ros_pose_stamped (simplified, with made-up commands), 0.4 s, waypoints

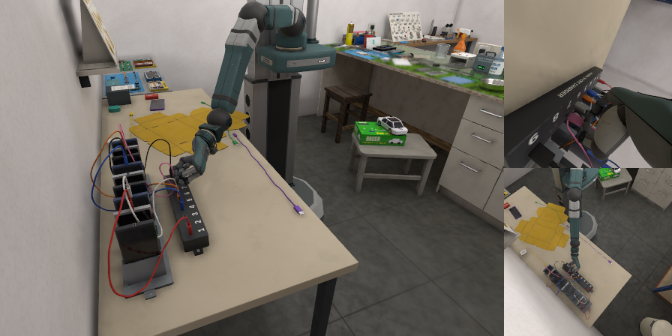R 540 -619 77, 0 -92 -39, 99 4 -10, 0, tips 18 39 107, 19 53 109, 7 44 63. Base. Camera 1311 -693 556, -79 33 -51, 38 92 0
pose: {position: {x: 0.5396, y: -0.6188, z: 0.0769}, orientation: {x: 0.556, y: 0.620, z: -0.412, w: 0.370}}
gripper: {position: 0.0000}
thumb: {thumb_x: 0.0179, thumb_y: 0.0386, thumb_z: 0.1072}
index: {index_x: 0.0190, index_y: 0.0527, index_z: 0.1089}
middle: {middle_x: 0.0065, middle_y: 0.0439, middle_z: 0.0631}
base: {forward: 0.0000, left: 0.0000, turn_left: 0.000}

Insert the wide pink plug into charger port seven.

pose: {position: {x: 0.5383, y: -0.6175, z: 0.0655}, orientation: {x: 0.556, y: 0.622, z: -0.410, w: 0.369}}
thumb: {thumb_x: 0.0229, thumb_y: 0.0667, thumb_z: 0.0829}
index: {index_x: 0.0260, index_y: 0.0254, index_z: 0.0818}
middle: {middle_x: 0.0065, middle_y: 0.0439, middle_z: 0.0630}
base: {forward: -0.0004, left: 0.0000, turn_left: 0.000}
